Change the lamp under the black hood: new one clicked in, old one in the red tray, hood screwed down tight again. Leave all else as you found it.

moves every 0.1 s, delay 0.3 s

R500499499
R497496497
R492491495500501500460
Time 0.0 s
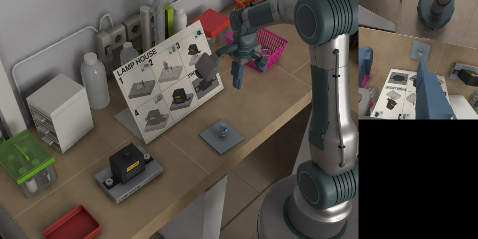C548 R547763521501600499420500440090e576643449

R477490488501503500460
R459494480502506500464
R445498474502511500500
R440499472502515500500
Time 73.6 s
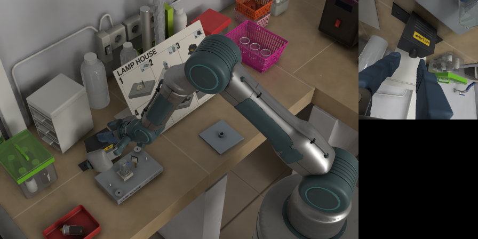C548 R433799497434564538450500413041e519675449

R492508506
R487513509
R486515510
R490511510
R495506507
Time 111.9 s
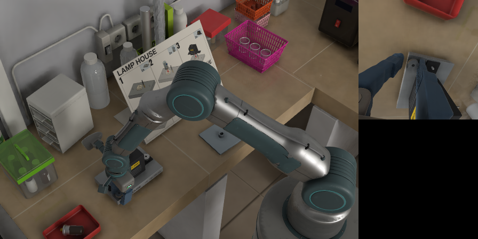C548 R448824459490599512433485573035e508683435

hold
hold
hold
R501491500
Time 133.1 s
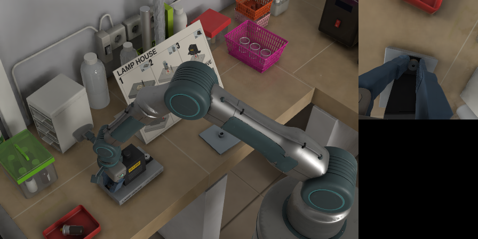C548 R440823467489599511431484571022e507687440

R505501499500512500500
R504501499500506499510
R504501498500503499505
hold
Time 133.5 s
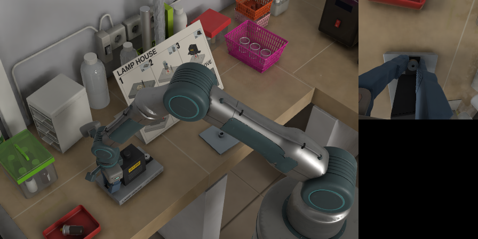C548 R441823468492599514450484585023e506688439

hold
R503501498500500500500
R502500499500496500500
R502498500499492500500
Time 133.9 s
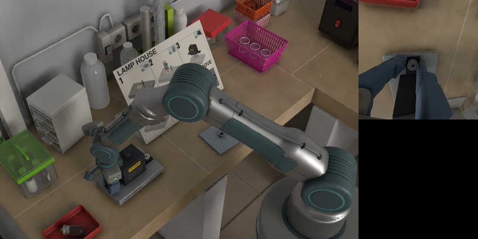C548 R441823468493599514453484587028e506688439

R501498500499494500500
hold
hold
hold
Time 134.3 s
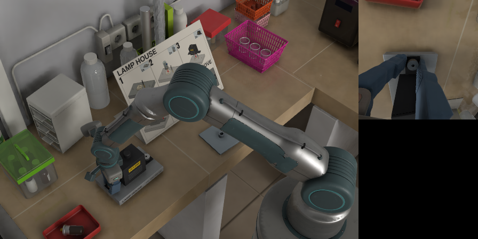C548 R441823468492599513448484584028e506688439

hold
R502489500
R502478500501498500540
R502460500502488504540
R502448499504477507540
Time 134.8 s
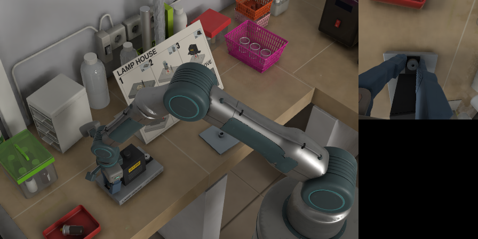C548 R441823468492599513447485583028e506688439

R502444501507468509540
R501449501511462510500
R501456501514461510500
R502460500516462509500
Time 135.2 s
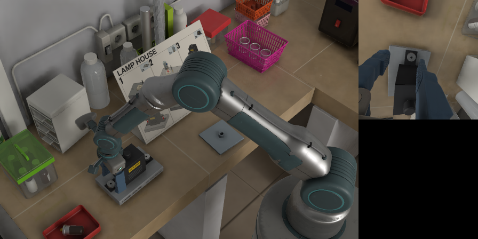C548 R441809468484598514434479572070e513676437

R504466500518464507500
R505470501519468506500
R507474501521469505500
R509474501524468504500
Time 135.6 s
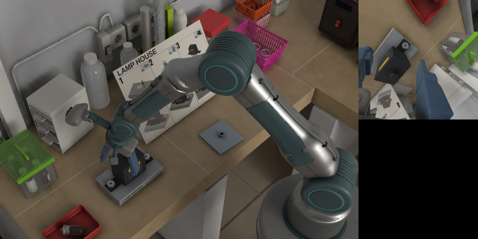C548 R441790468462591517411459521090e527661435

R514476500525469502500
R519479500525474501500
R524483501524477500500
R535488502526477497500
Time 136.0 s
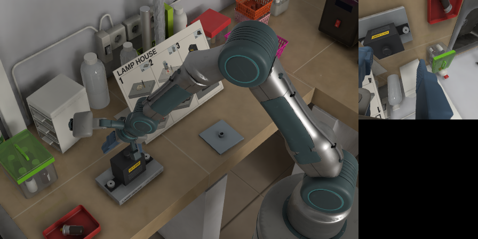C548 R443778469446581521419455464090e536653432

R545494503528477494500
R542497503523483494500
R530499502514491495500
R516500501506496497500
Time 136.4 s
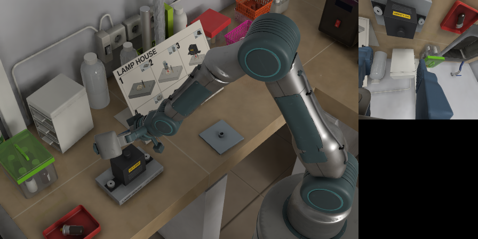C548 R454771469437572527441477423090e546647430

R506500500502499499500
hold
hold
hold
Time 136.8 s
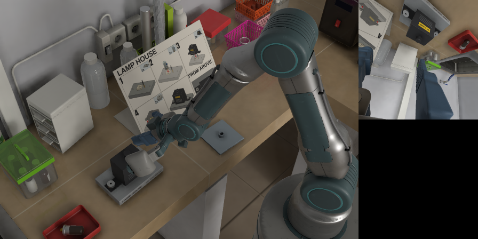C548 R467771470436569532455500411090e552644429

hold
hold
hold
hold
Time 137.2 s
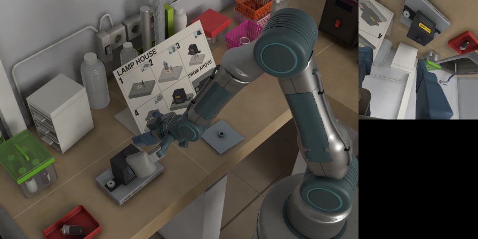C548 R467771470436569533455500411090e552644429

hold
hold
hold
hold
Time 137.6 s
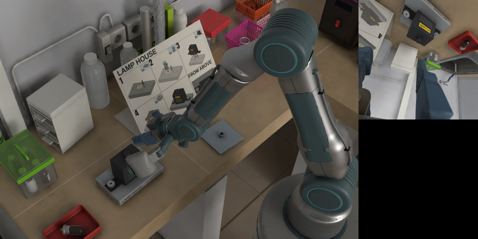C548 R467771470436569533455500411090e552644429

hold
hold
hold
hold
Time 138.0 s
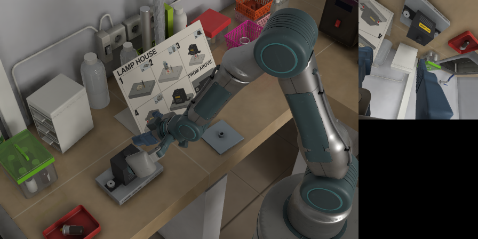C548 R467771470436569533455500411090e552644429

done
